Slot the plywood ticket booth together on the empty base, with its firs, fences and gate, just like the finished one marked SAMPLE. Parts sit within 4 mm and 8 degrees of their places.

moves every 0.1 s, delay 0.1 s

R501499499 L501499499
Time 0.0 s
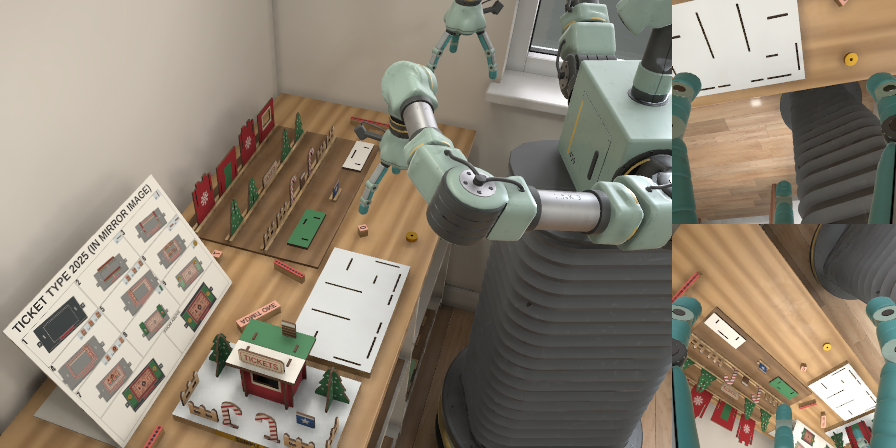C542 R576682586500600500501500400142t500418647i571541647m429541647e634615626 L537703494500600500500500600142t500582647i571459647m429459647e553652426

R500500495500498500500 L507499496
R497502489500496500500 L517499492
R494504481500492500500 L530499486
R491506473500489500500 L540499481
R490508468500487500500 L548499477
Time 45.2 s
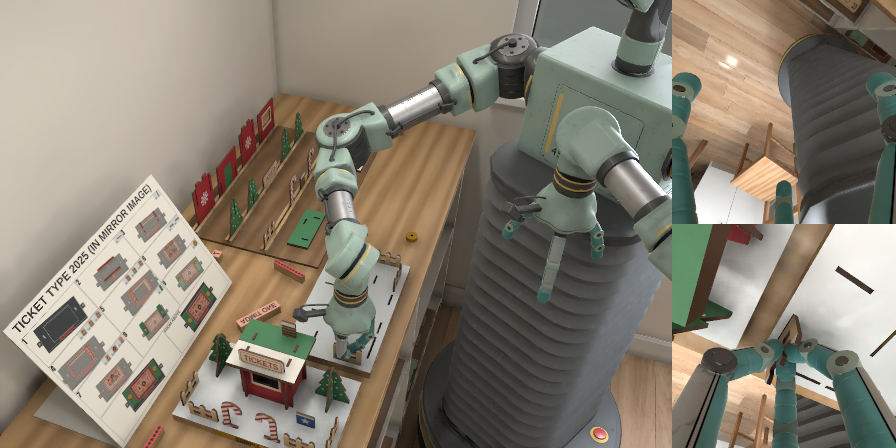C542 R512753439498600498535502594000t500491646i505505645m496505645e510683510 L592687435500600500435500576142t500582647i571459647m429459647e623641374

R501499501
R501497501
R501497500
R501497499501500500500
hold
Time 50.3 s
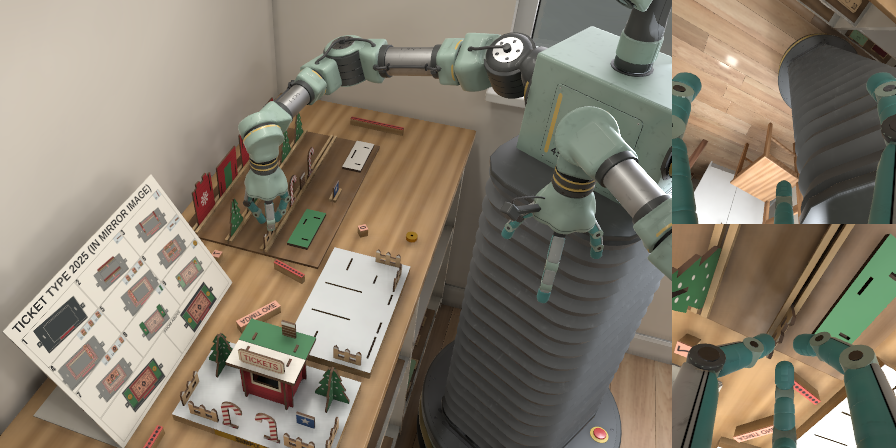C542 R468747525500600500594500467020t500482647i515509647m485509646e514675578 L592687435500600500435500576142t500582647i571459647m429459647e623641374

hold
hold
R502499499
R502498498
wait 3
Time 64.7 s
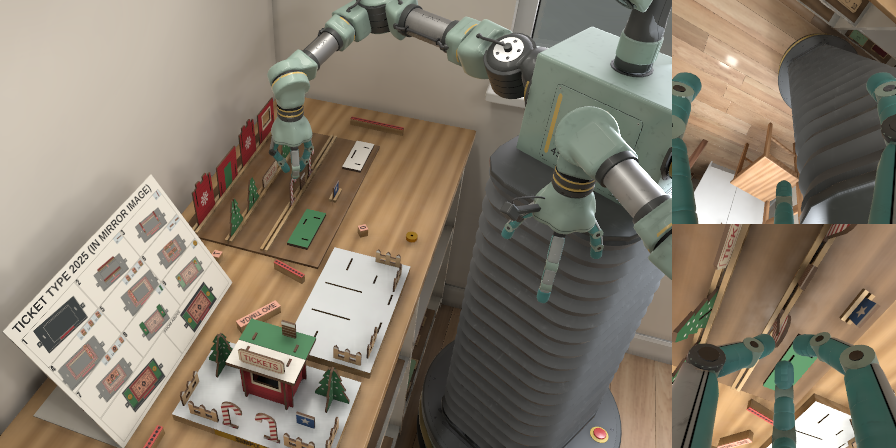C542 R481737560500600500595500467019t500482647i515509646m485509646e532656604 L592687435500600500435500576142t500582647i571459647m429459647e623641374

R501501500
R502505500
R502511500
R502514500t500504500i497498500m503498500
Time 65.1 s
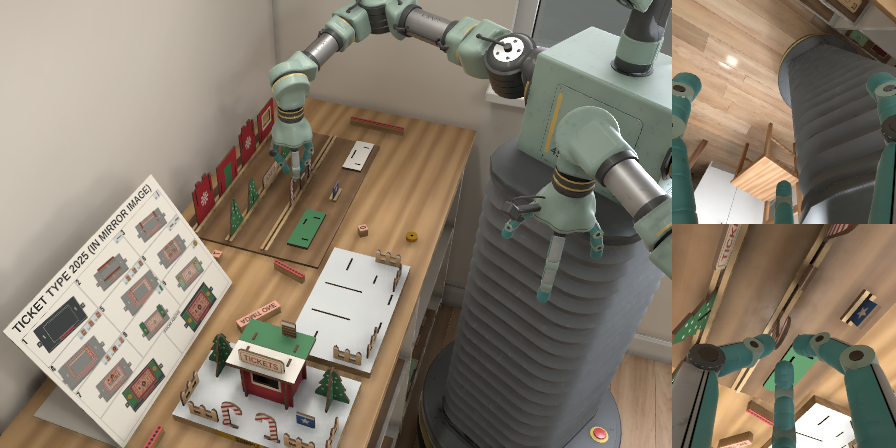C542 R481739560500600500595500467019t500482647i515509646m485509646e532657604 L592687435500600500435500576142t500582647i571459647m429459647e623641374

R501514500t500505500m504498500
R501512500t500505500i496497500m504497500
R501507500t500505500i496497500m504497500
Rt500505500i496497500m504497500
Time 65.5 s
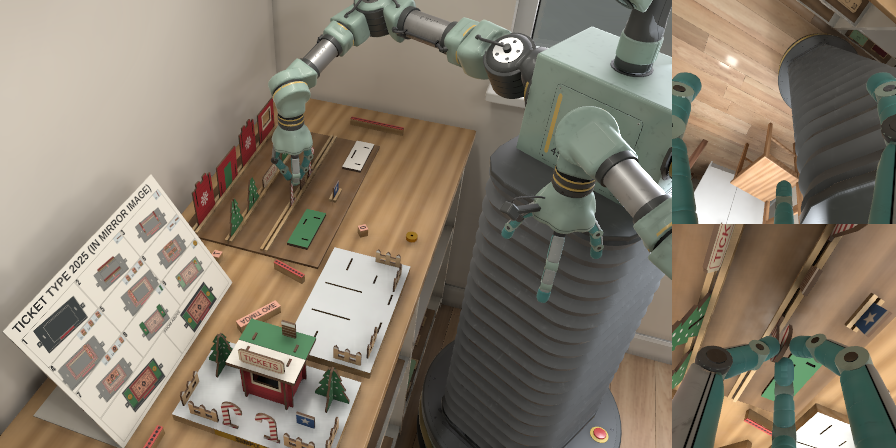C542 R481743560500600500595500467010t500487647i512507646m489507647e531658603 L592687435500600500435500576142t500582647i571459647m429459647e623641374

R501499500t500500499i496497500m504497500
Rt500499500i496497500m499500500
Ri495497499m499500499
Rt500502499i499499499m502499499
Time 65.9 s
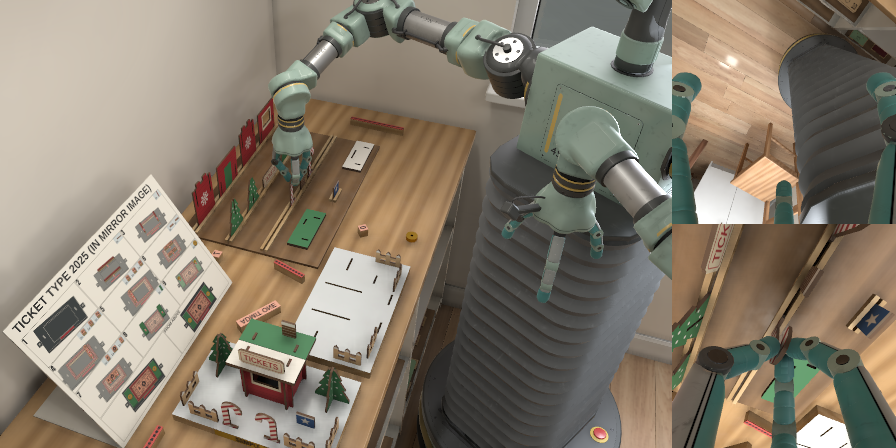C542 R481744560500600500595500467006t500487647i508505647m491506647e531658603 L592687435500600500435500576142t500582647i571459647m429459647e623641374

Rt500515492i485490489m518489489
R501498500t500527482i472482474m532482474
R501493500t500533475i464478461m537478461
R501483500
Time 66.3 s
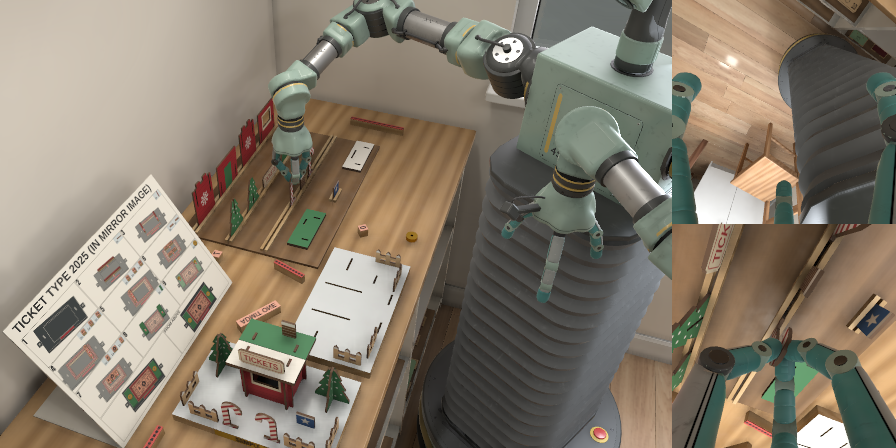C542 R481744560500600500595500467000t500490646i505504645m495504645e531658603 L592687435500600500435500576142t500582647i571459647m429459647e623641374

R504472495500498500500t500531477
R510463486500493500500m534479463
R517463476501483500500
R523468468501471500500
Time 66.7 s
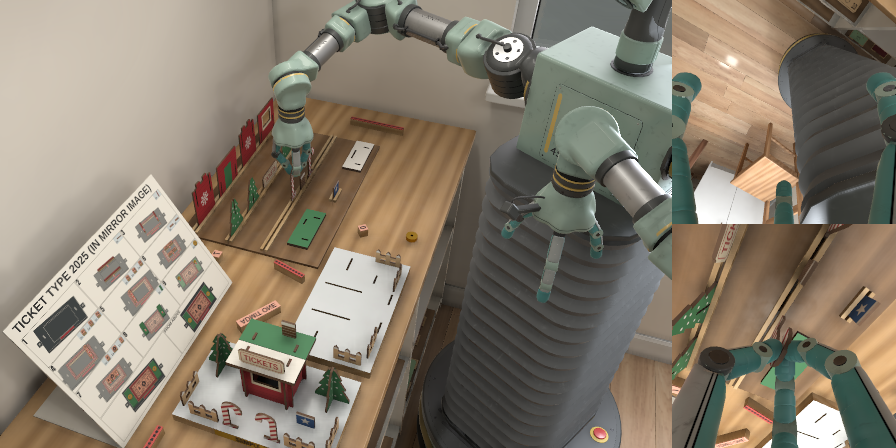C542 R482736558500600500596500471000t500490645i505503645m496504645e532657604 L592687435500600500435500576142t500582647i571459647m429459647e623641374

R526477463500461500500
R527484460500456500500
R527488459500454500500
R527490459500454500500
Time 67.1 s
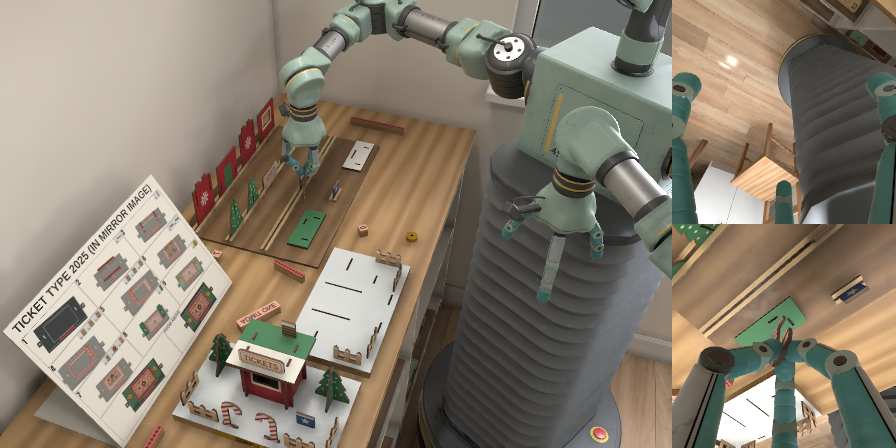C542 R490728546500600500599500513000t500490645i505503645m496504645e531657603 L592687435500600500435500576142t500582647i571459647m429459647e623641374

R527491460500454500500
R527492460500454499500
R527493460500453499500e480509477
R527494460500453499500
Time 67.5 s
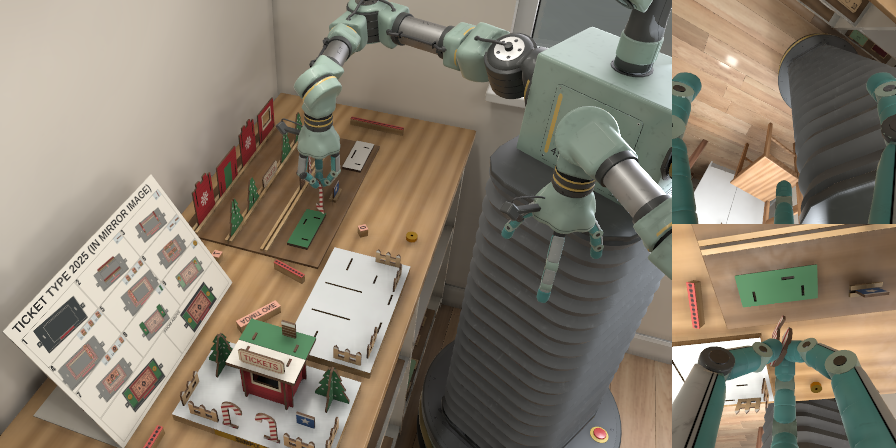C542 R498726533500600500579500561000t500490645i505503645m496504645e526660598 L592687435500600500435500576142t500582647i571459647m429459647e623641374

R527495460500454500500
R528496460499454500500
R528496460500454500500
R527495459500454500500
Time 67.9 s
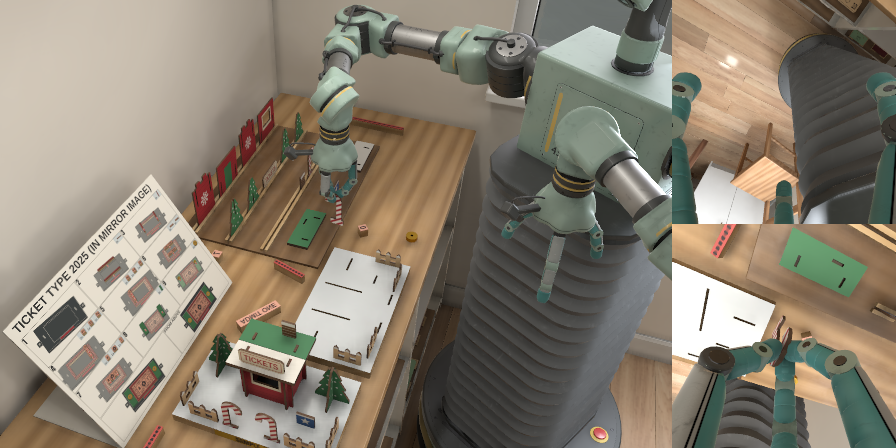C542 R506725519500600500538500593000t500490645i505503645m496504645e519663590 L592687435500600500435500576142t500582647i571459647m429459647e623641374

R527495459500454500500
R527496459500454499500
R528497460500454499500
R527497460499454500500
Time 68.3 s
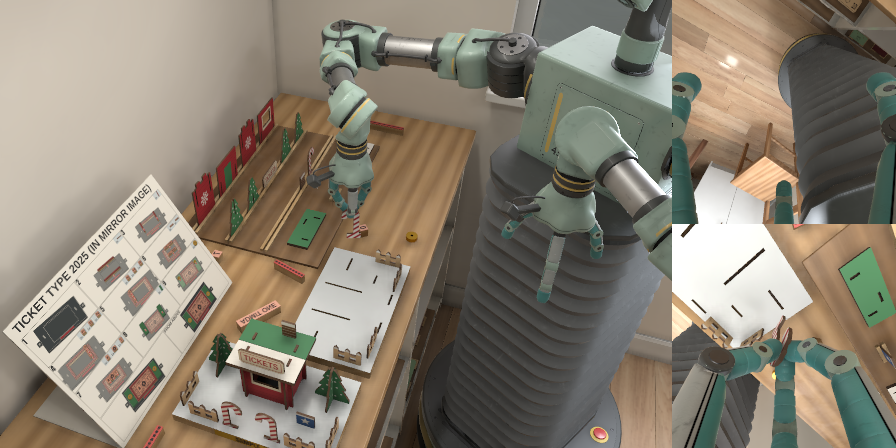C542 R515724506500600500486500599000t500490645i505503645m496504645e512666577 L592687435500600500435500576142t500582647i571459647m429459647e623641374

R527498460499454500500
R527500460499454500500e485498451
R527503460500454500500
R528506460500454500500
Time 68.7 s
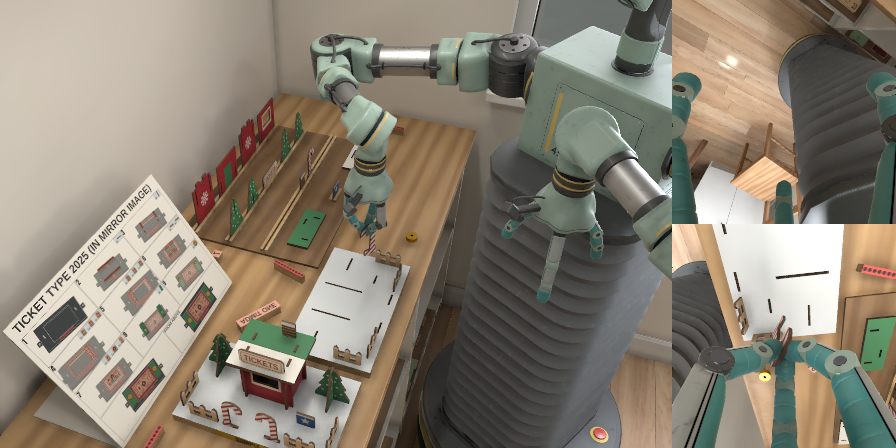C542 R523724492500600500438500579000t500490645i505503645m496504645e506667562 L592687435500600500435500576142t500582647i571459647m429459647e623641374

R527513461500457500500
R526521462500464500500
R521528469500474500500
R514530480
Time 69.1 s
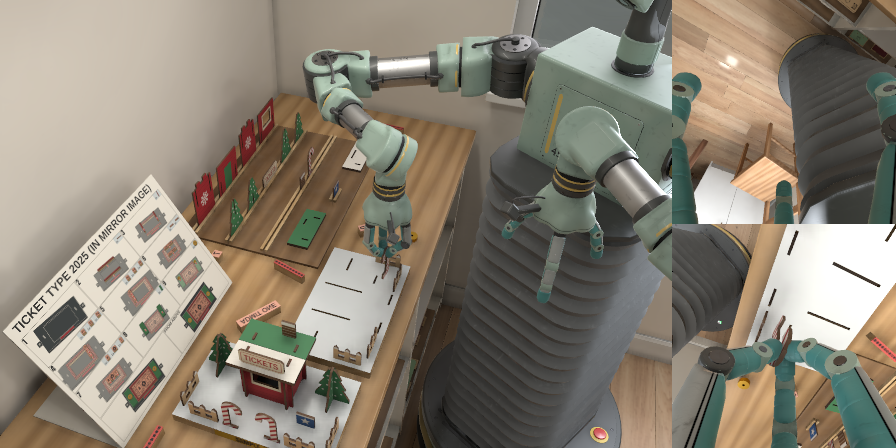C542 R531729479500600500409500542000t500490645i505503645m496504645e503667545 L592687435500600500435500576142t500582647i571459647m429459647e623641374

R507526491499494500500
R503520498
R501512501
hold
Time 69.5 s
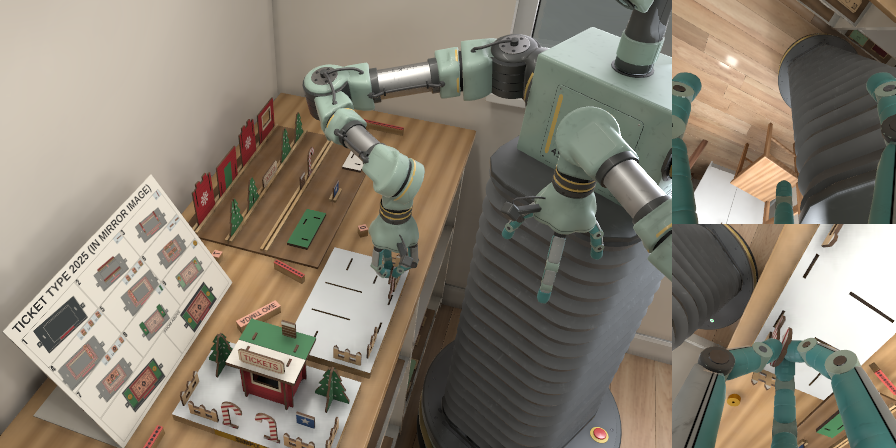C542 R533738476500600500406500534000t500490645i505503645m496504645e503672539 L592687435500600500435500576142t500582647i571459647m429459647e623641374

R501501500
hold
hold
hold
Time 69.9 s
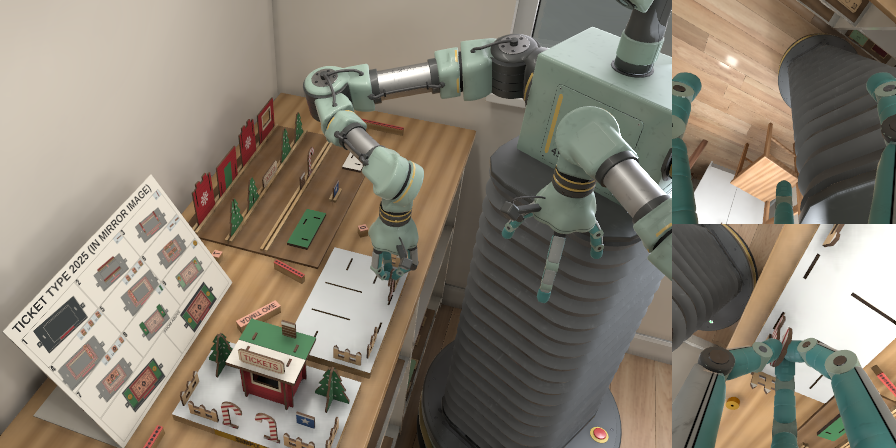C542 R533739476500600500406500534000t500490645i505503645m496504645e504673539 L592687435500600500435500576142t500582647i571459647m429459647e623641374

R501501500501501500500
R501503500501502500500
R501505499
R502505499500502500500
R502506500
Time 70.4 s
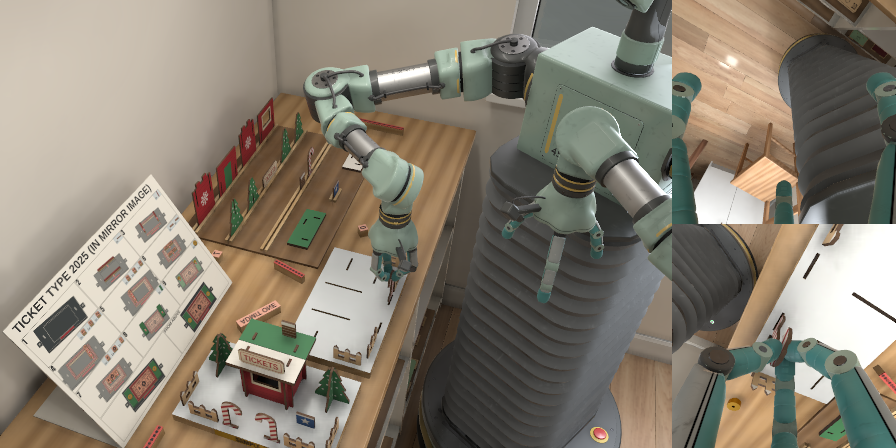C542 R533740476500600501407500536000t500490645i505503645m496504645e504674538 L592687435500600500435500576142t500582647i571459647m429459647e623641374

R502506500
R501505501
hold
hold
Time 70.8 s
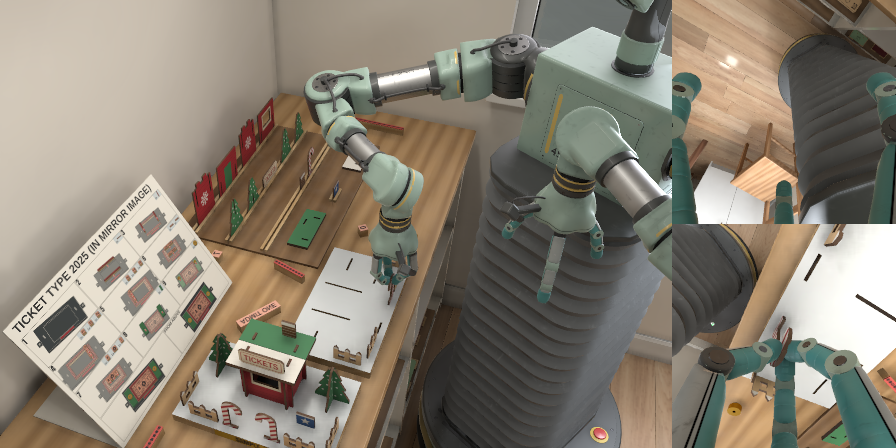C542 R534742475500600500407500537000t500490645i505503645m496504645e504675538 L592687435500600500435500576142t500582647i571459647m429459647e623641374

hold
hold
R501500500
R501502500t500524484i471483473m528483474
Rt500509496i489493493m511493493
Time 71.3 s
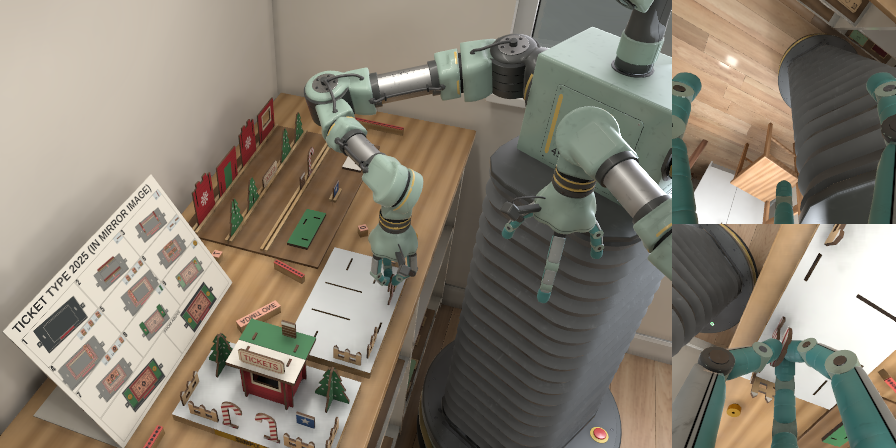C542 R533743475500600500407500537000t500490645i505503645m496504645e504676538 L592687435500600500435500576142t500582647i571459647m429459647e623641374

R501502500t500499500i501500500m499500500
Rt500498500i501501500m498501500
Rt500498499i502501499m498501499
Rt500497499i503502499m497502499
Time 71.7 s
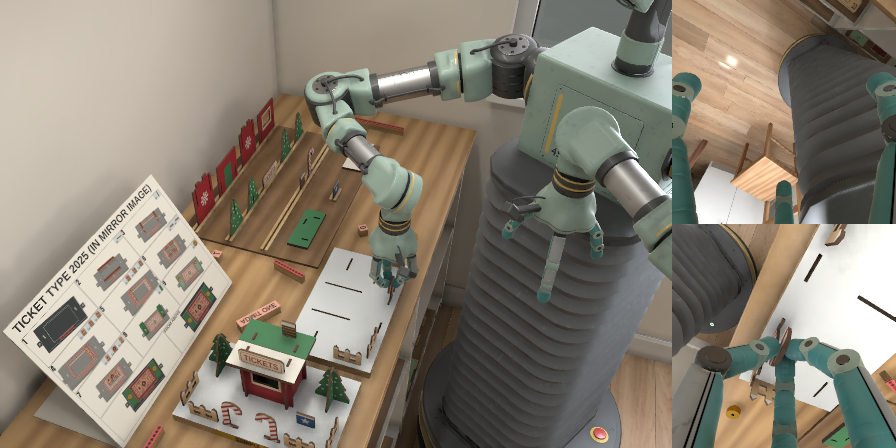C542 R533743475500600500407500537004t500487646i507505646m493505645e504676538 L592687435500600500435500576142t500582647i571459647m429459647e623641374

Rt500494500i507503500m493503500
Ri507503501m493503501
Rt500498501i505503501m494502502
hold
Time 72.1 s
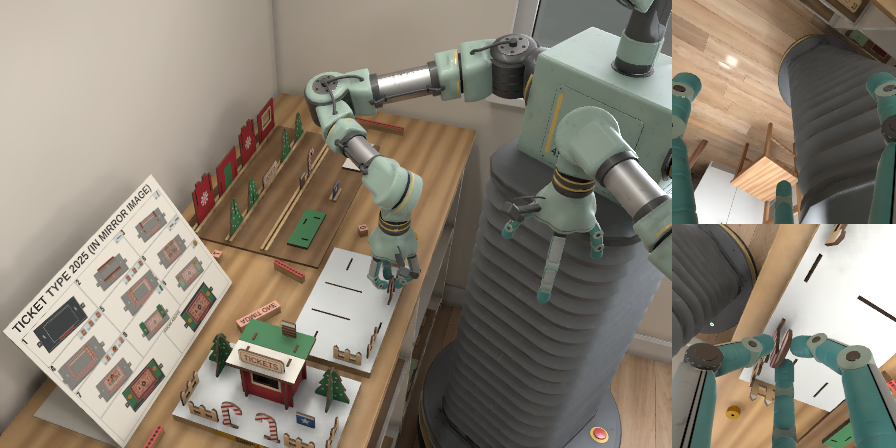C542 R533744475500600500407500537017t500481646i514508646m487508645e504676538 L592687435500600500435500576142t500582647i571459647m429459647e623641374

R501496501m498501501
R500493501
R499485501
R500477501
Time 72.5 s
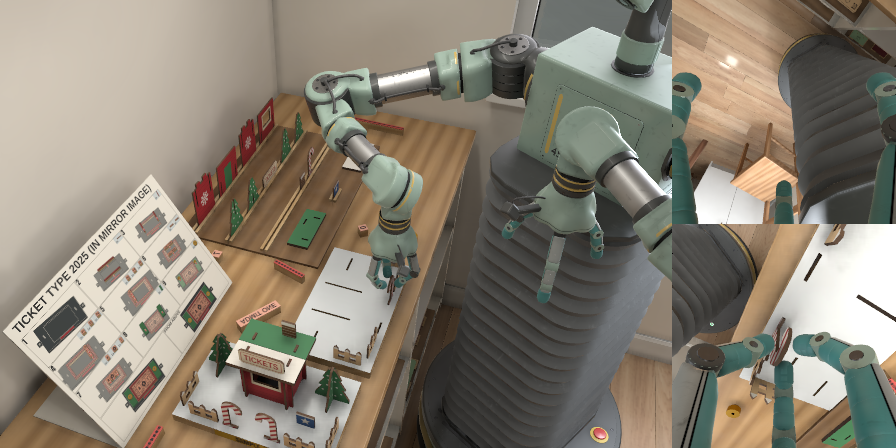C542 R533743475500600500407500537019t500482647i515509646m485509647e504676538 L592687435500600500435500576142t500582647i571459647m429459647e623641374

R498471506500503500500
R495470515500507500500
R490475526500517500500
R487482535500529500500
